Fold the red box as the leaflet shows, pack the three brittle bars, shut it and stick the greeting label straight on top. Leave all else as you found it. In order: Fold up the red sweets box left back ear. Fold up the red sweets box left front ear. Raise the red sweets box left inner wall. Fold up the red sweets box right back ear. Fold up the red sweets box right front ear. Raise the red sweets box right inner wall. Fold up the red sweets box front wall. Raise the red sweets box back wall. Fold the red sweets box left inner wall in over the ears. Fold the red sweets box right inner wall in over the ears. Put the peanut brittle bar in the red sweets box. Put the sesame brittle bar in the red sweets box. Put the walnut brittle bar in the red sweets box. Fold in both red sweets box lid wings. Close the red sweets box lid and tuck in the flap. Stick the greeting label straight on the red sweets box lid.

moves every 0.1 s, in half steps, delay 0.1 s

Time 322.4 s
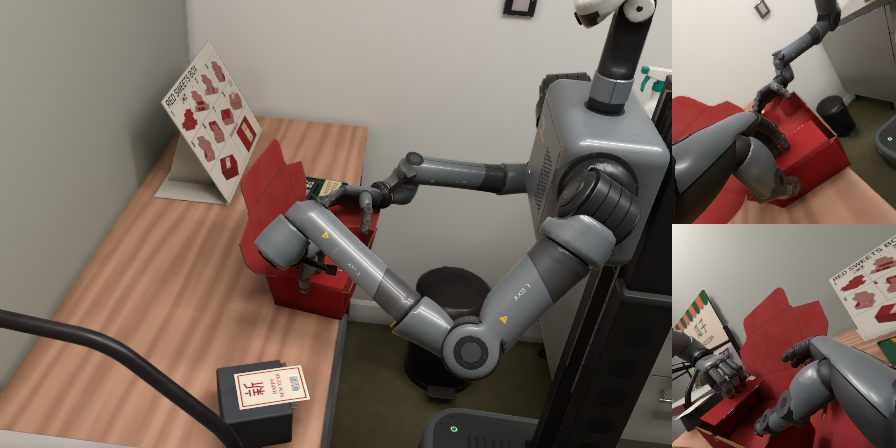C534 R515709564471525408407469521089t523496624i528600625m506604625r481617616e639700609 L499709513504598517474518405040t517482623i526425625m506425625r485425621e563687446

Rt495499499
Rt495496499i500501500r500497501 Lm500501500
R500520500t496500500i500496500m500497500
R503522500i500496500
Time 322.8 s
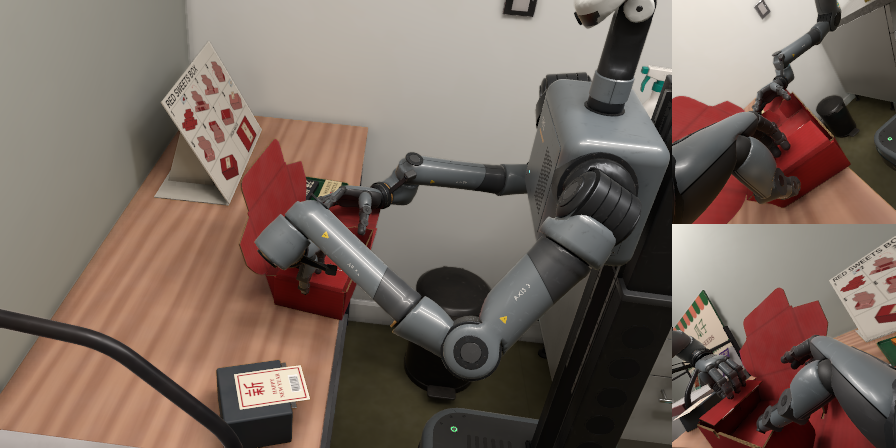C534 R515709564471525408407469521084t521499625i528599626m506601625r481617616e639700609 L499709513504598517474518405040t517482623i526425625m506425625r485425621e563687446

R506522500i500497499r500498501
R506524500 Lm500501500
R506524500r500497501
R506524500t495499499m500499500
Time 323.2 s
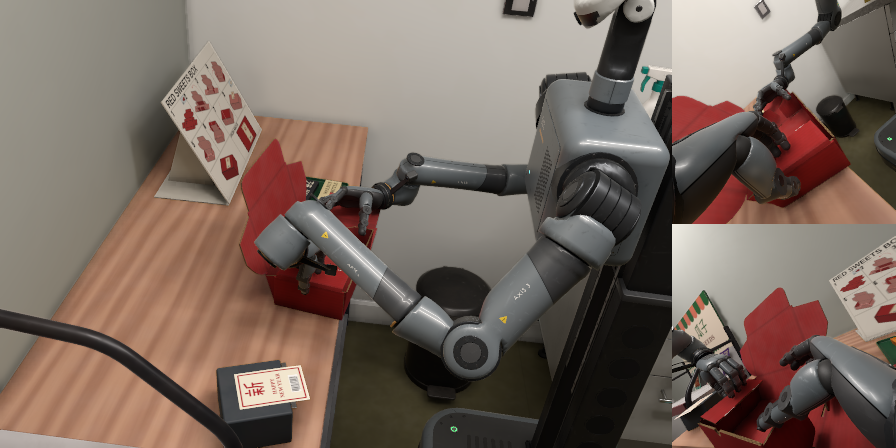C534 R516709564471525408407468521078t522501626i528593626m506598624r481620614e640700608 L499709513504598517474518405040t517482623i526425625m506425624r485425621e563687446

R506524500m500498500 Lm500501500
R506524500t494498499i500499500r500496502
Ri500498500m500498500r500496502
Rt494497499
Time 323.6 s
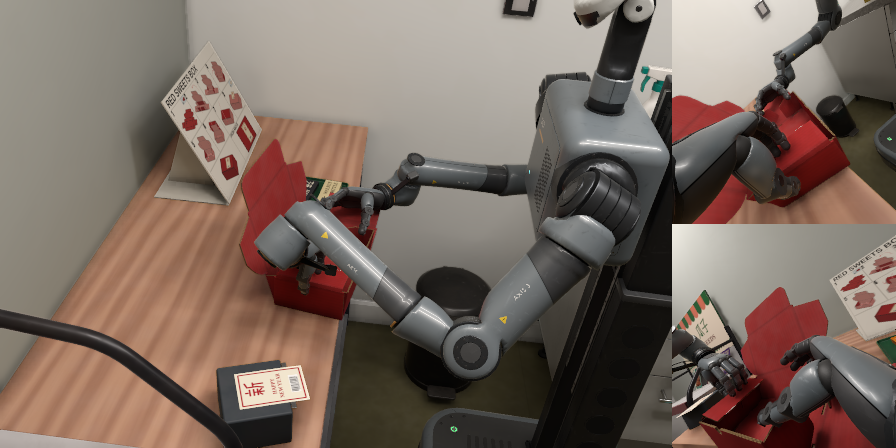C534 R517709564471525407407469520074t523505626i528594625m506597624r480623612e641700608 L499709513504598517473518405040t517482623i526425625m506425624r485425621e563687446

Rr500495502
Ri500499500m500499500r500495502
Rt493497499m500498500r500496502
Ri500498500r500497502
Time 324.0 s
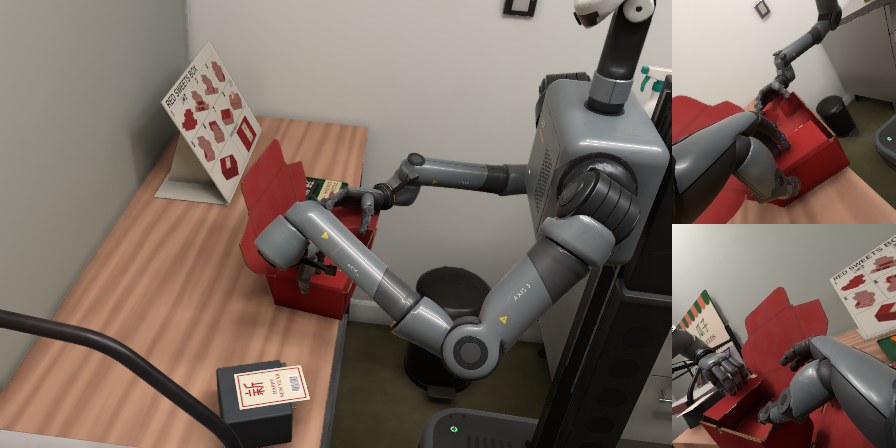C534 R517709564472525407407469520071t524507626i528592625m506596624r480624610e641700609 L499709513504598517474518405040t517482623i526425625m506425624r485425621e563687446

Rr500497501
Rt493497499m500499500r500496502
R500522500497500494500r500496502 L497502500
R499522499497496494500t493497499r500497501 L499498501
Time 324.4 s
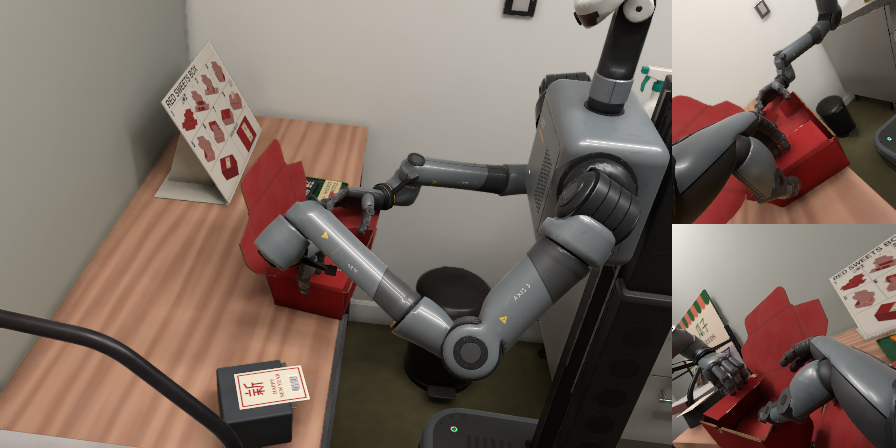C534 R517709564472525407407469520068t524508626i528591625m506594624r480626609e641700609 L499709513504598517473518405040t517482623i526425625m506425624r485425621e563687446

R500522497497494494500 L499496501
R500522497497494494500t493495499i500501500r500498501 L496494501m500501501
R499522499t493493499i500502500r500499500 L496496501
R499522499499498496500t493492499m500501500r500499500
